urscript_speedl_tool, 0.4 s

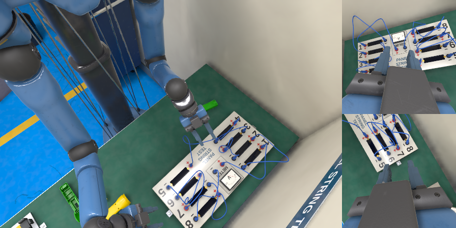R -55 771 -2, 58 80 16, 37 -8 -93, 40. L 129 755 264, 51 65 -57, -86 32 -41, 40. Base. Camera 1011, -1 90 44, 100 1 0

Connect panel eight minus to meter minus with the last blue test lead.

speedl(in_tool([-0.095, -0.212, 0.007, -0.09, 0.01, 0.03]), a=5) # right
rq_move(147) # right
speedl(in_tool([-0.092, -0.016, -0.129, 0.07, 0.81, -0.29]), a=5) # left
rq_move(146) # left
set_base([0.000, 0.000, 0.000])
